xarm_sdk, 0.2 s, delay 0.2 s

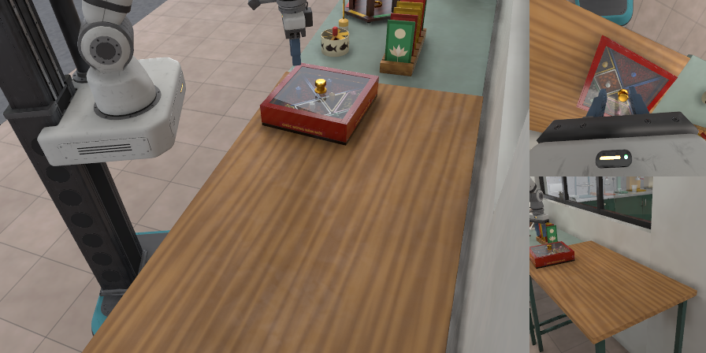R 479 86 181, 1 0 -100, -4 100 0, 40. Camera 442 -987 741, -5 75 -66, 100 -1 -9
arm.set_servo_cartesian([479.1, 85.7, 181.1, 179.9, 0.8, -177.6])
arm.set_gripper_position(309)

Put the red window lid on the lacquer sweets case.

arm.set_servo_cartesian([471.8, 84.6, 183.8, 180.0, 0.5, -177.6])
